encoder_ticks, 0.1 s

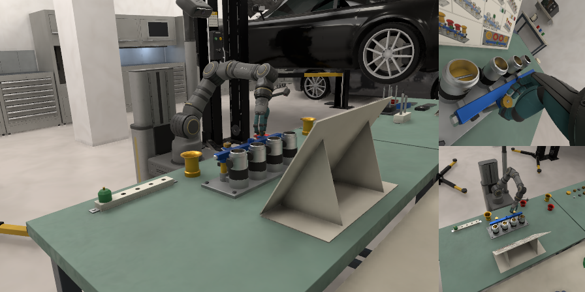R joints 90 -38 84 99 5 69 67, 453 30 128, 0 1 -100, 34 -94 -1, 31, tips 13 18 104, 18 60 105, 3 61 105. Torso joints 430. Base. Camera 1188 -921 419, -68 68 -28, 71 70 -4
3077,1611,3004,3174,2106,2838,2808,31,13,18,104,18,60,105,3,61,105,430,0,0,2048

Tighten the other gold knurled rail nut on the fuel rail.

2738,1789,2747,3351,2052,2558,2430,31,13,18,104,17,61,105,3,61,105,430,0,0,2048
